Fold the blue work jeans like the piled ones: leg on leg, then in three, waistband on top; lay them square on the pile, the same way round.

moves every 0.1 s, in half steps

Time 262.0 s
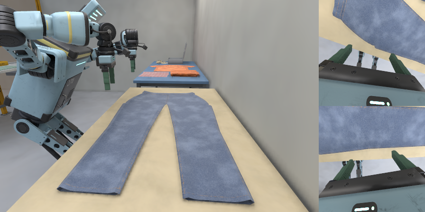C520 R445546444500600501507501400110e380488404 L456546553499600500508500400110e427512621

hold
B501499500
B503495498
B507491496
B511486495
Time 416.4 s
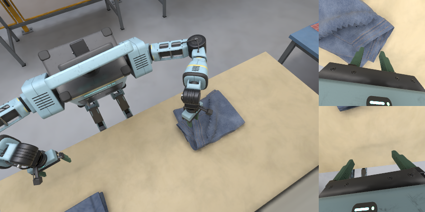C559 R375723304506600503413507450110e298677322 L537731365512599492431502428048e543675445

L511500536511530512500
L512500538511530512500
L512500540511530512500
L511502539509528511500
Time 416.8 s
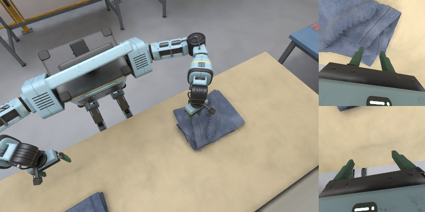C559 R375723304506600503413507450110e298677322 L539731373502600498416500445048e543677451

L506502524506518505500
L502500507503506503500
hold
hold
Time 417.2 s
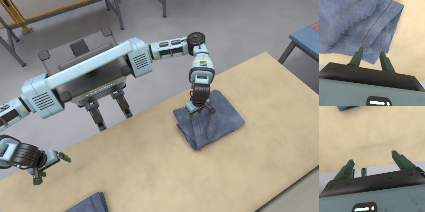C559 R375723304506600503413507450110e298677322 L540731375500600499413499450048e543678453

L496508502505506488500
L490516502507512477497
L486518501508514473500e500498479
L487518502510514474500e501502477
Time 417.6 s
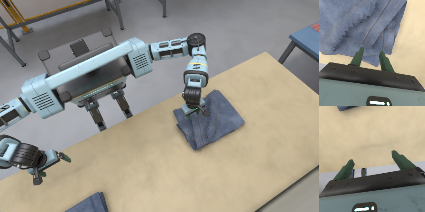C559 R375723304506600503413507450110e298677322 L538735375516599504411516458045e543677450

L490520502510514474500
L493520502510514474497
L493520502510514474500
L494518500510514474500
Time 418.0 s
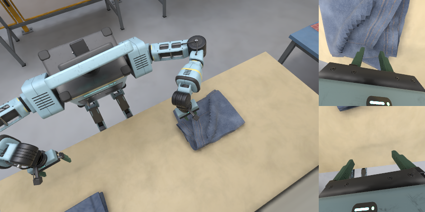C559 R375723304506600503413507450110e298677322 L536739376535593508412536469042e543676445

L496520502510514474500
L496522502510514474496
L496520502508512475500
L497520500508512475500
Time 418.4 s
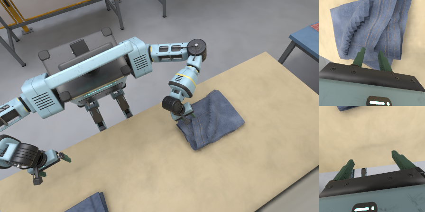C559 R375723304506600503413507450110e298677322 L535743376553584509418554481038e542675437

L499522501510514474500e495508461
L500522500510514474500e495512461
L501524501506510481500
L501526501502506491497
